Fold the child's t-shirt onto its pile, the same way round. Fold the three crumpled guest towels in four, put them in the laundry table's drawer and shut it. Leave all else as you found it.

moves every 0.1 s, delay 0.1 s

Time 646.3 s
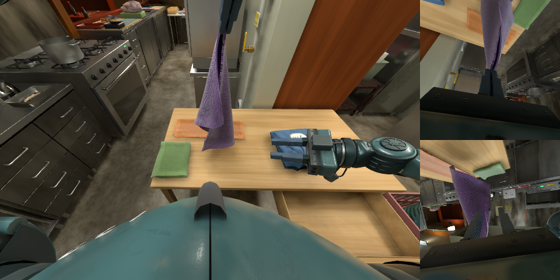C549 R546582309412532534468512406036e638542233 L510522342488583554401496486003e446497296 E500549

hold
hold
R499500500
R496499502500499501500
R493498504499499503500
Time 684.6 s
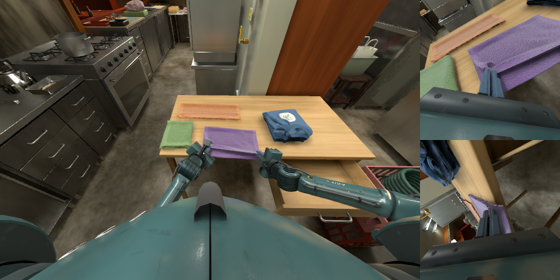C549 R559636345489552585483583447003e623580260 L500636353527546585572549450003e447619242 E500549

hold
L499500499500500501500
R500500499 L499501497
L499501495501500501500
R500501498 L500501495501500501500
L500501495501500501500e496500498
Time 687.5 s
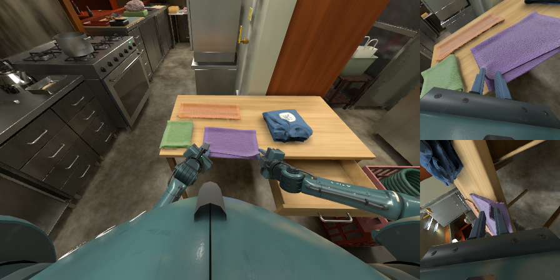C549 R559633342489551585482583448020e625578258 L497633347526546585569553450022e444620237 E500549

R502491490 L497492490
R502490490 L497491490
R501490491 L497490491
R501489492 L498489492
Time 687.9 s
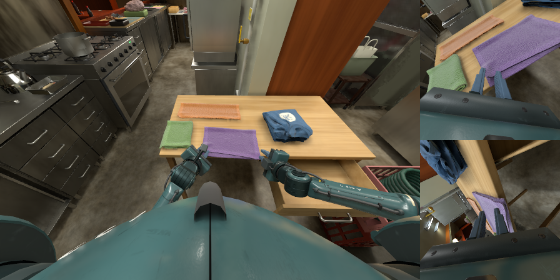C549 R560629338489551585482583448020e627575255 L496629343526546585569553450022e443620234 E500549

R501489492 L498489492e496499496
R501490492 L498491492e492499498
R500492494 L498493494e492500500
R500496497 L499496497e495500501
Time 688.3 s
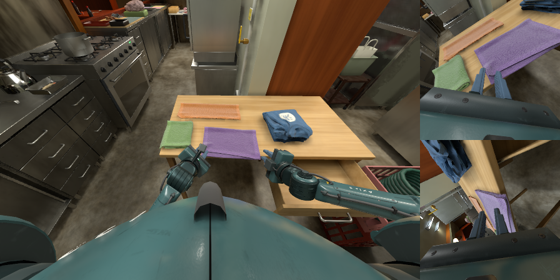C549 R560624334489551585482583448020e629572254 L495625339526546585569553450022e440620232 E500549

Le498500501
R500500500
hold
R500500500499500500500 L500499500
R500499498498501501500 L500498500501504505500e498500502
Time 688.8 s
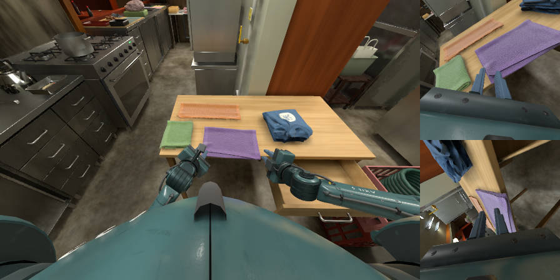C549 R560624334489552585482583447020e629571253 L495624339526546585569553450022e440620233 E500549

R500498496497503502503 L500497500502508510500e496499505
R499497494497503503500 L500496500502511513500e496499505
R499497494496503504500 L500495500503512515503e492499510
R499498494496504504500 L500494499503513516500e483498517
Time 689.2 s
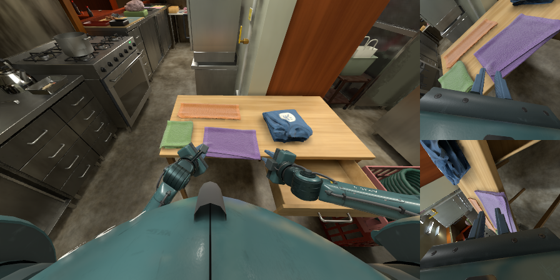C549 R560623332490555583476579444023e629571253 L495623339530548582550566443025e437619235 E500549

R498498494496504504500 L500494499503514517500e477495522
R498497493495504505500 L501495500503515518500
R499496492495504505503 L501495500503516519500
R499497493495505505500 L501494499503517520500
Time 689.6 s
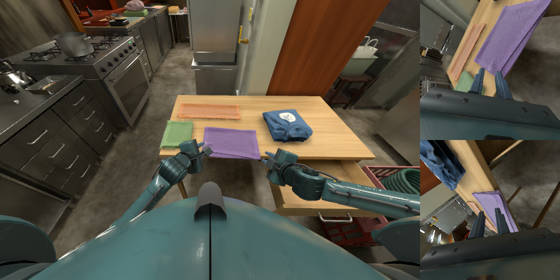C549 R559622329491560579467573440023e630570253 L495620339534554577516578439025e427617246 E500549

R498497493494505506504 L501494499503517520503
R497497492494505506500 L500495500503518521500e480485530
R497497492494505506500 L500496500504519522503e482483531
R496498492494505506500 L501496499504519523500e486483530
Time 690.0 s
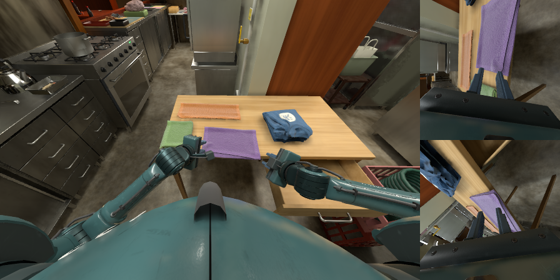C549 R558620325491566574456564437027e630569253 L495618339535561571473579445029e419610259 E500549

R496498491494505506503 L501496499504520524500
R496497491493505506500 L501496499504521523500
R496498492493506506500 L501497499504523522503
R495498492493506507500 L502498499504526520500
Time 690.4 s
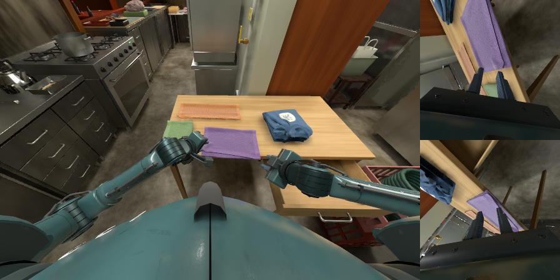C549 R556619321490573568445553436030e630569254 L496616338534570563432565465032e414602271 E500549

R495498492493505507504 L503498500504528518500
R496498492493506507500 L505498500504529518500
R495499492493506507500 L506498499504530518500e493475523
R494500493493506506500 L506498499504530518500
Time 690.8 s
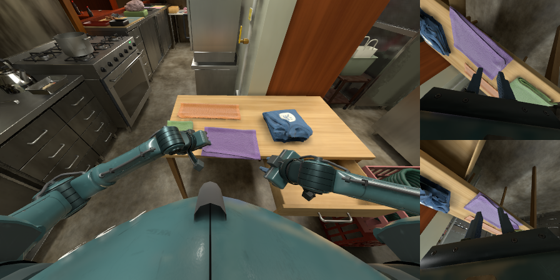C549 R554619318488579561434539436034e630568255 L498615338539577551410542505032e410592280 E500549

R494500493493507506500 L507498499504530518504
R494500493494508505500 L509499499504531518500
R494500493494509503503 L509499499504531518500
R494500493494510502500e491509513 L509498499505530519500
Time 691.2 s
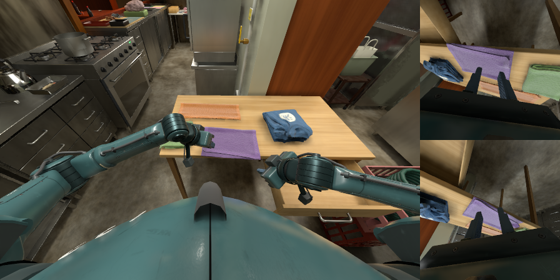C549 R552619315489583554424528441035e628571258 L501614338537585538414516549036e412583290 E500549

R493500493494510502503 L510498499505530519503
R492500494494510502500 L510499499504531519500
R492500494494510502500 L510499499504531518500
R492501494494510502500 L510500499504530517500
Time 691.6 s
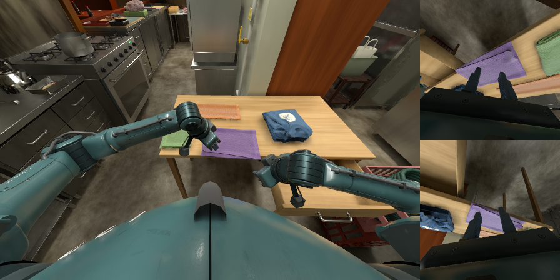C549 R548619311494588547415520452038e623576263 L506614337527592529445490583039e420574299 E500549

R491501494494510502500 L510500499504530516500
R490501494494510502500 L510500500503532513500
R490501495494509501503 L510501500501533509503
R490501495494509501500 L511502499500533506500
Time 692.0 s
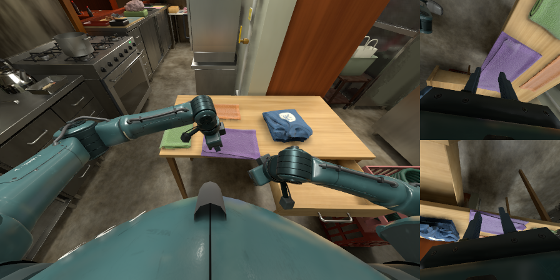C549 R544619309498592540408513464041e617582269 L510614337521596521493480598042e427568304 E500549

R490501495495509502500 L511503499499533506500
R490501495495509502500 L512503499500532506500
R490502495495509502500 L512504499500531506500e516490506
R489502495495509502500 L511505499500530506500
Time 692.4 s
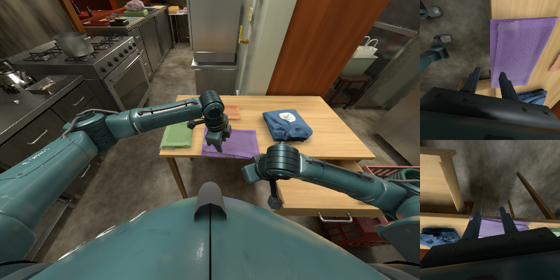C549 R539620307500595533403508476041e610586273 L515615337519598510542483589042e434564306 E500549

R490502496495508502500 L511504500500530505500
R490502496495508502500e488505508 L512505499500529505500
R490502496495508502503e489501510 L512505499500527505500
R490502497495507501500e490499511 L511505499500526505500
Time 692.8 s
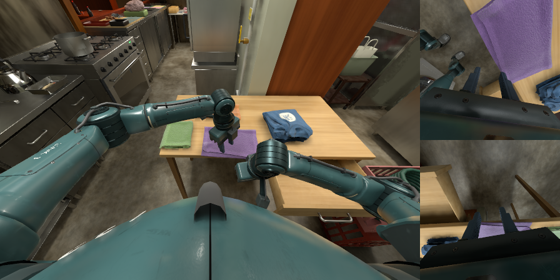C549 R535620305501597525401504489044e605589276 L521618336514599502577488563042e443562308 E500549

R490502497496507501500e491499509 L511505500500525505503
R491502497496506502500e492500507 L511505500500524505500
R492502497496506502500e493500507 L510506499500523504500
R492501498496506501500e493499508 L509505499500521504500
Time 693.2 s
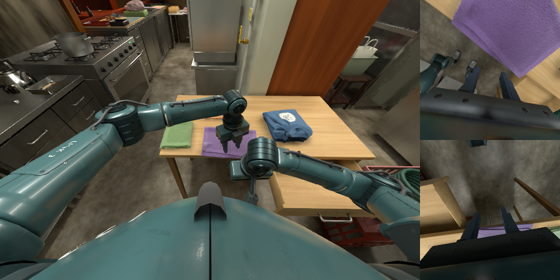C549 R531621304501598519400501498044e601589280 L525620336507600498595494530045e453561308 E500549

R492501498497505501500e493498507 L509504500500519504500
R493502498497505501500e495497506 L509505500500517503500
R494502499497505501500e496497506 L507504499500515502500
R496501500 L504502499500509501500
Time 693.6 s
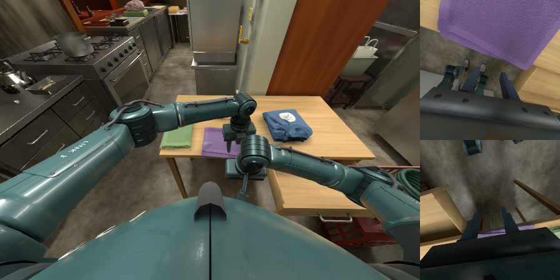C549 R527622303501599514400500506044e598588283 L529622336501600496600499504045e461560307 E500549

hold
hold
hold
B504500500
B515500500
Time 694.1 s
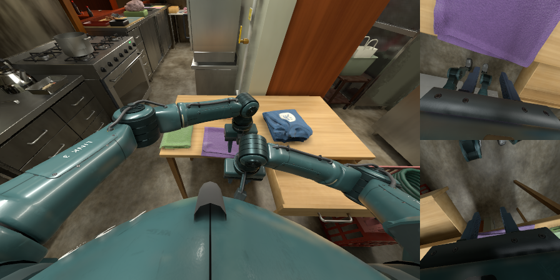C549 R527622303501599513400500507044e598588284 L529622336501600496600499501045e461560307 E500549

B529501500
B542501500
B551501500
L500501501 B557501500
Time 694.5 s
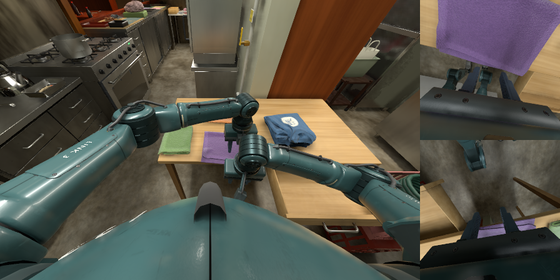C549 R527622303501599514400500507044e598588286 L529622336501600497600499501045e461560310 E500549

B558501500
B554501500
R500500499 B546501500
B534501500
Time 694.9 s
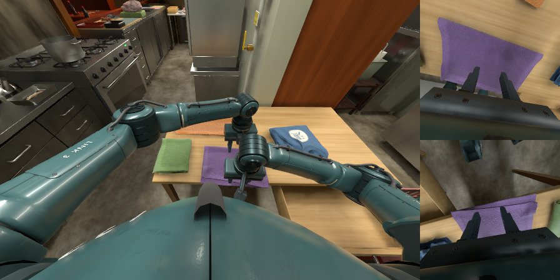C549 R527622303501599513400500507044e598588285 L529622336501600496600499501045e461560308 E500549

B520500500
hold
hold
hold
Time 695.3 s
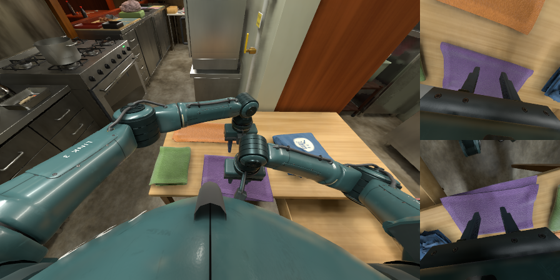C549 R527622303501599513400500507044e598588283 L529622336501600496600499501045e461560306 E500549

hold
hold
hold
hold
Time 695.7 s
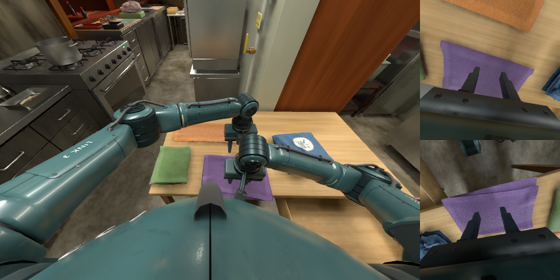C549 R527622303501599513400500507044e598588283 L529622336501600496600499501045e461560307 E500549

R500504500 L500504500
R500509500499500500500e504496501 L500509500
R501512500e505494501 L501512499
R501512500499500500500e505496500 L501513499
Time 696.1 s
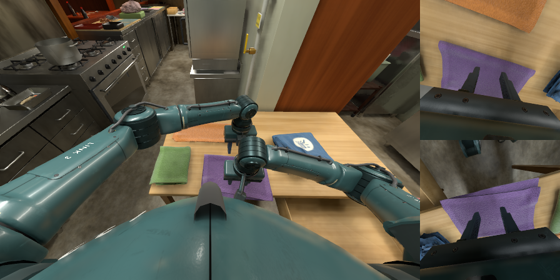C549 R527626303501599513400500507044e600586283 L529626336500600496600500501045e462562306 E500549

R501514499498500501500 L501514499
R501515500 L501515499
R501515500499500500500 L501515500
R501514499499500500500 L501513500
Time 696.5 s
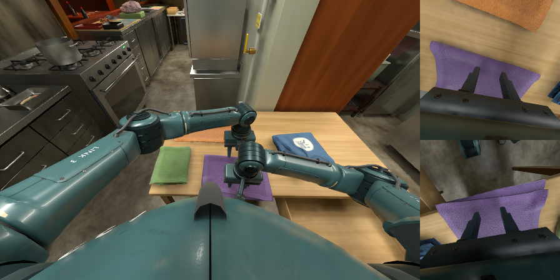C549 R528632303500599510400499507044e601587281 L530632335501600496600499501045e463565305 E500549

R500512499498500500500 L500512499
R500509500 L500510499
L500505500500501500500
R500501500
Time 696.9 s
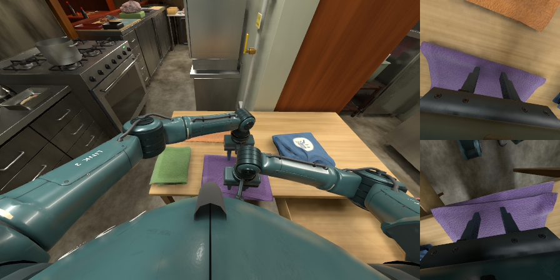C549 R528636302500600509400500507044e601589280 L530636335500600496600500501045e464567304 E500549

hold
hold
R500500500 L500501500
R500502500 L500502500
R500503500 L500503500
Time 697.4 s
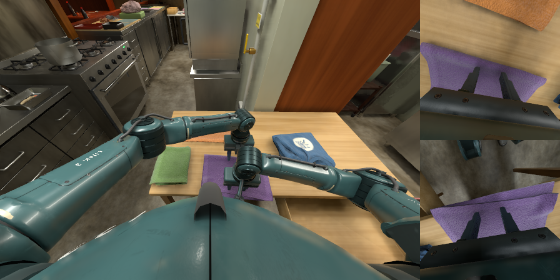C549 R528637303500600509400500507044e601589280 L530637335500600496600500500045e464567304 E500549

R500503500 L500503500
R500502500 L500503500
R500503500 L500503500
R500503500 L500503500
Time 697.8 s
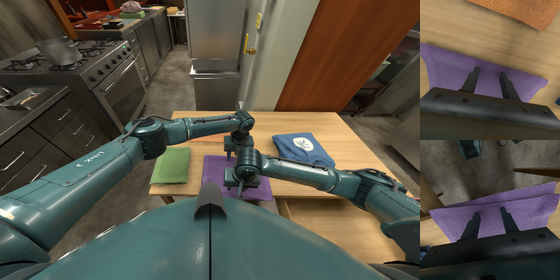C549 R528638303500600509400500507044e601589280 L530638335500600496600500500045e464568304 E500549

R500503500 L500503499
R500503500 L500503499
R500503501 L500503500
R500503501 L500503501
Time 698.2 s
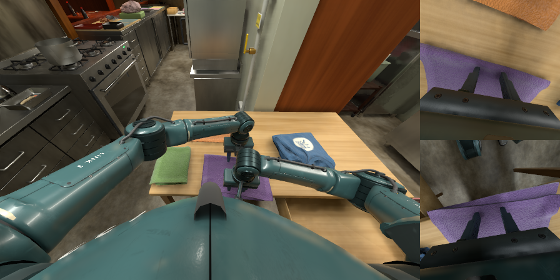C549 R528639303500600509400500507044e601589280 L530639335500600496600500500045e465569303 E500549

R500503500 L500504500
R500503500500500500496 L500504500500500500495
hold
R500502500
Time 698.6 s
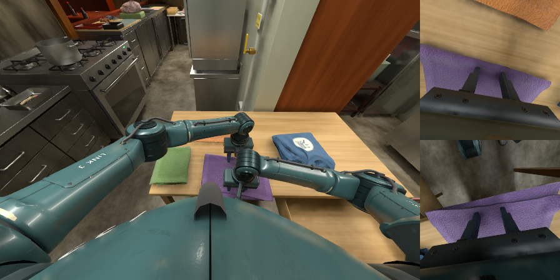C549 R528640303500600509400500507040e601590280 L530640335500600496600500500040e465569303 E500549

L500503500
R500503500
hold
R500502500500500500495 L500503500500500500495
hold
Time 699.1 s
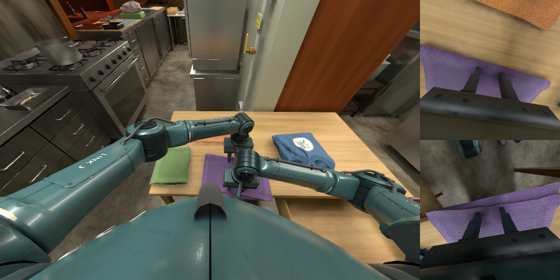C549 R528640303500600509400500507036e600590280 L530640335500600496600500500036e465569303 E500549

hold
hold
R501503500500500500495 L499503500500499500496
hold
L499504500500500500497
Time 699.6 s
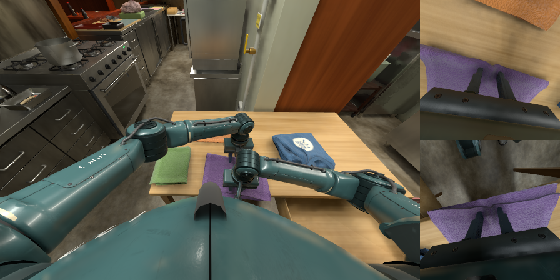C549 R528640303500600509400499507031e601590280 L530640335501600497600499501032e465569303 E500549

hold
R501502500499500500495 L500503500500500501497
hold
R501503500
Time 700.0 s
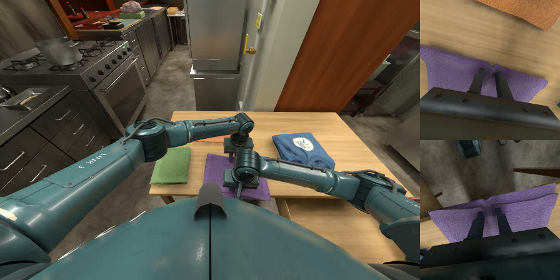C549 R528640303500600509400499507026e601590280 L530640335500600497600500501026e465569303 E500549

R500503500500500500500
R501503500500500500495 L499503500499500500495
hold
L499504500500500500500
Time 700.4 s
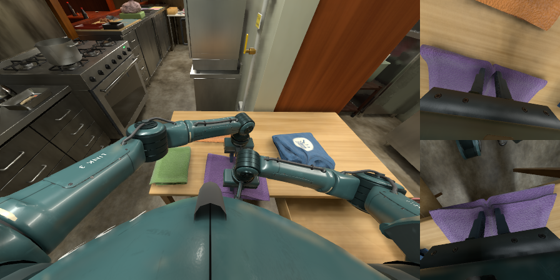C549 R528640303500600509400499507022e601590280 L530640335500600496600500501022e465569303 E500549

hold
R500503500500500500495 L499503500500500500495
hold
hold
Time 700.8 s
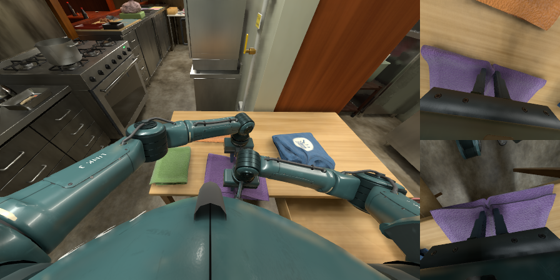C549 R528640303500600509400499506017e601590280 L530640335500600497600500500018e465569303 E500549

hold
R501503500500500500495 L499504501500500500495
hold
hold
hold
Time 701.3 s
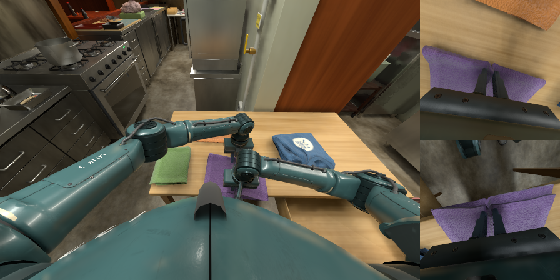C549 R528640303500600509400499506014e601590279 L530640335501600497600499500014e465569303 E500549

R500503500499500500493 L499503500500500500494
R500503500499500500493
L500503501500499501496
hold
